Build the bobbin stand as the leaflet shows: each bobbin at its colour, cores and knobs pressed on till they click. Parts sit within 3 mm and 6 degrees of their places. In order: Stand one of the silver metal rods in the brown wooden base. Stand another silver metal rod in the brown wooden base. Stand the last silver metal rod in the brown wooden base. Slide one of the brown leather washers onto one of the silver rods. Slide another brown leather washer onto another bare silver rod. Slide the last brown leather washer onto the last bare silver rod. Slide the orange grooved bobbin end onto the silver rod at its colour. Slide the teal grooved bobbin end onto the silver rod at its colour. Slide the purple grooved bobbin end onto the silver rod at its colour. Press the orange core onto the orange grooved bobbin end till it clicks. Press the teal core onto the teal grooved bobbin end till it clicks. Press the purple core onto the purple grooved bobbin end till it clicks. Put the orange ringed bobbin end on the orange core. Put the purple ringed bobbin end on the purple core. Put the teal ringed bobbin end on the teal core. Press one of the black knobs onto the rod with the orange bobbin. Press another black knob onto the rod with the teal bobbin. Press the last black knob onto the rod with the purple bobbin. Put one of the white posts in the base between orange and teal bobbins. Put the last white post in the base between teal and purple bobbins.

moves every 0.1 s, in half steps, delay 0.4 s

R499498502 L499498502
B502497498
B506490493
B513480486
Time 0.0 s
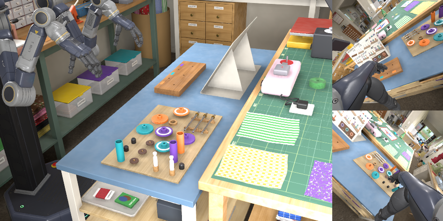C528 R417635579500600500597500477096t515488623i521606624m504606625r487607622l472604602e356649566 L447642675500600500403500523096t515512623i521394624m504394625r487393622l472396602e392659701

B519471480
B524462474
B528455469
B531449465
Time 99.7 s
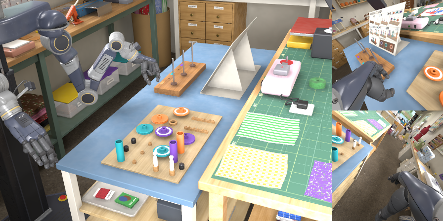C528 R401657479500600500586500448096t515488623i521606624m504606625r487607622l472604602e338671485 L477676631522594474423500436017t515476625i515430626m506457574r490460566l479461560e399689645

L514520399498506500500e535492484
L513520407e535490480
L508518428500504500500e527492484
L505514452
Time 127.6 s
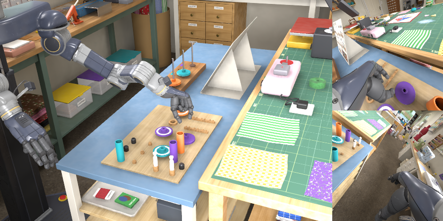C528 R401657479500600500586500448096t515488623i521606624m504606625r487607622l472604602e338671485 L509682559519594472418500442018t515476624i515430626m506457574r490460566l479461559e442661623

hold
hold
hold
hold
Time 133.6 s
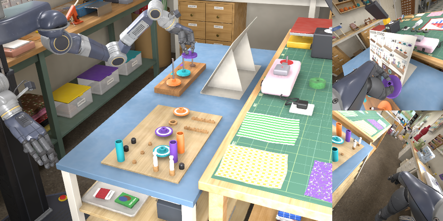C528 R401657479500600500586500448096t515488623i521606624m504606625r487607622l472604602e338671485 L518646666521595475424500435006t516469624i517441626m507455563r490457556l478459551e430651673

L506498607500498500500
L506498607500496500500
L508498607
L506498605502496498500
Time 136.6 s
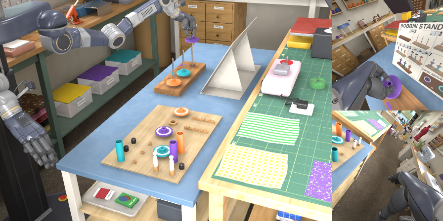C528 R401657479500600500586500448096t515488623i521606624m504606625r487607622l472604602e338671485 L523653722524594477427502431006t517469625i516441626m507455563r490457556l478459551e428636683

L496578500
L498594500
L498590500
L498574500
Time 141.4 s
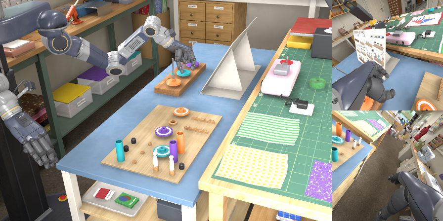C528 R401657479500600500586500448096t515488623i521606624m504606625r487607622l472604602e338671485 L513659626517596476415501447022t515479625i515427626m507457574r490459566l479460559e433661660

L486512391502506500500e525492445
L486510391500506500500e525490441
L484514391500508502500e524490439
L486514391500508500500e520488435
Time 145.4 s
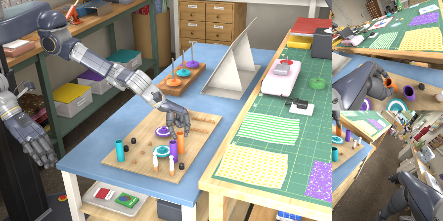C528 R401657479500600500586500448096t515488623i521606624m504606625r487607622l472604602e338671485 L504680535509597476406500465011t515472625i515435627m507457574r490459566l479460559e444654608

L498496502m500500497l501499498
L498486504m500500497r500500497l500500498
L498476502m500500497l500500498
L500464502m500500497r500500497l500500498
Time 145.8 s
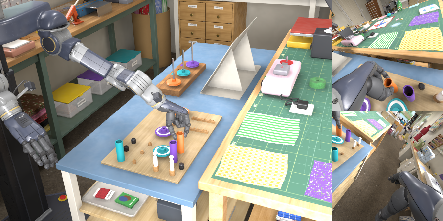C528 R401657479500600501586500448096t515488623i521606624m504606625r487607622l472604602e338671485 L504680535509597476406500465010t515471624i515436625m507456570r490459562l479460556e444654608

L498458502
L498460502m500500497r500499497l500499498e510476497
L498468502
L500480502
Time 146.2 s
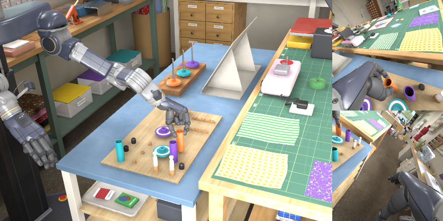C528 R401657479500600500586500448096t515488623i521606624m504606625r487607622l472604602e338671485 L504676535509597476406500465010t515471624i515436625m507456566r491460559l479460554e444652607

L500492502m500499499r499499499l500499499
hold
hold
L497488522
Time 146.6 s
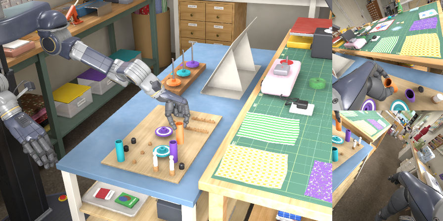C528 R401657479500600500586500448096t515488623i521606624m504606625r487607622l472604602e338671485 L504669535509597476406500465010t515471624i515436625m507456564r491459557l479459552e446648607

L497480546
L496476574
L494474594
L496470604e504514574
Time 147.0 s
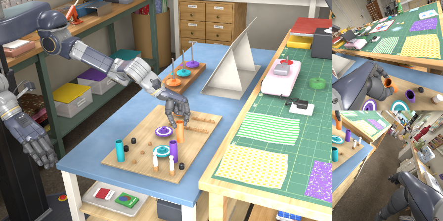C528 R401657479500600501586500448096t515488623i521606624m504606625r487607622l472604602e338671485 L504668537509597476406500465010t515471624i515436625m507455563r490458556l478458551e446648608

L496472606
L494472606
L494472606
L494470606
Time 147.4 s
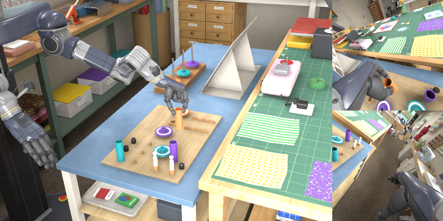C528 R401657479500600501586500448096t515488623i521606624m504606625r487607622l472604602e338671485 L503662555510596476407500464010t515471624i515436625m507455563r490458556l478458551e447652622

L496470604e488502565
L496472604e488498565
L494472604e484500561
L494472604502500502500e483500557
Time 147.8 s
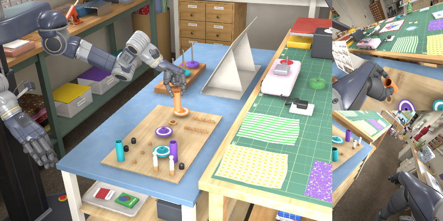C528 R401657479500600501586500448096t515488623i521606624m504606625r487607622l472604602e338671485 L502655581510596476406500465010t515471624i515436625m507455563r490458556l478458551e445656637

L494470604e481496553
L494470604e479496553
L494470604e479492551
L494472606e477492549
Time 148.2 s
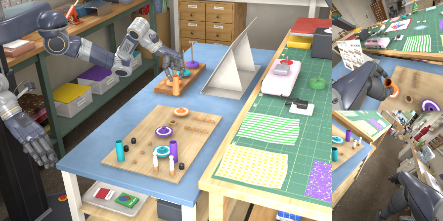C528 R401657479500600500586500448096t515488623i521606624m504606625r487607622l472604602e338671485 L501650601509597476406500465010t515471624i515436625m507455563r490458556l478458551e441656651

L496470606e477490547
L496470604e477488545
L494470602e477484543
L494472604e478482541
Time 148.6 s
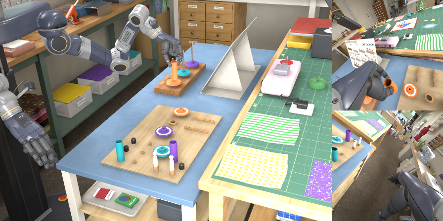C528 R401657479500600500586500448096t515488623i521606624m504606625r487607622l472604602e338671485 L500643627509597476406500465010t515471624i515436625m507455563r490458556l478458551e436655662

L494472604e480480539
L494472600e480480537
L493478592
L494502564
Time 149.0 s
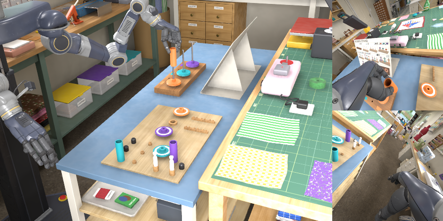C528 R401657479500600500586500448096t515488623i521606624m504606625r487607622l472604602e338671485 L499637650508597476406499465010t515471624i515436625m507455563r490458556l478458551e431652672

L496522532
L497518512
hold
hold
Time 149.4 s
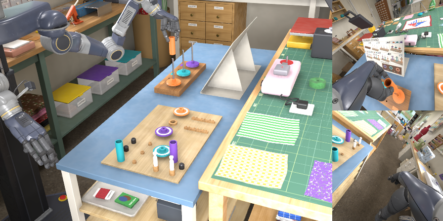C528 R401657479500600500586500448096t515488623i521606624m504606625r487607622l472604602e338671485 L498635666508597476406499465010t515471624i515436625m507455563r490458556l478458551e426649679

hold
hold
hold
L496498496
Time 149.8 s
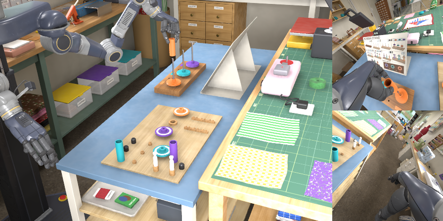C528 R401657479500600500586500448096t515488623i521606624m504606625r487607622l472604602e338671485 L498637667509597476406500465010t515471624i515436625m507455563r490458556l478458551e425651679

hold
hold
hold
hold
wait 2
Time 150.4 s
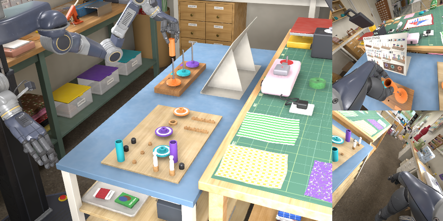C528 R401657479500600500586500448096t515488623i521606624m504606625r487607622l472604602e338671485 L498637667509597476407500465010t515471624i515436625m507455563r490458556l478458551e425651679

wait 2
L498516500
L500536498500500502500
L500558498
L498576500
L496584500e461558484
L496582500e459552482
L498566500e469542482
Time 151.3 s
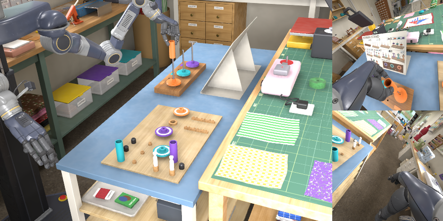C528 R401657479500600500586500448096t515488623i521606624m504606625r487607622l472604602e338671485 L499645667508597476407499464010t515471624i515436625m507455563r490458556l478458551e423656677

L498546500
L498522500
hold
hold
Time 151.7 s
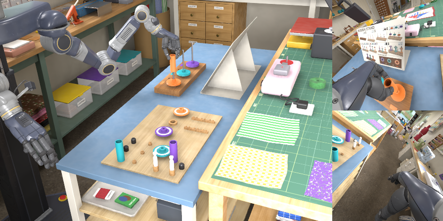C528 R401657479500600500586500448096t515488623i521606624m504606625r487607622l472604602e338671485 L499661667508597476406499465010t515471624i515436625m507455563r490458556l478458551e415668673

hold
hold
hold
hold
hold
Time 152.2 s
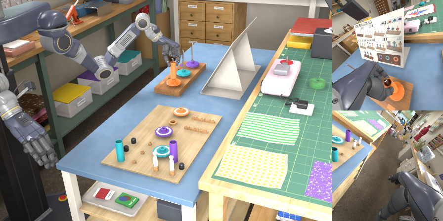C528 R401657479500600500586500448096t515488623i521606624m504606625r487607622l472604602e338671485 L499665667508597476407499465010t515471624i515436625m507455563r490458556l478458551e414669672

L496502500500500498500
L496506500
L496512500
L498514500
L498514500
L498514500
L498514500
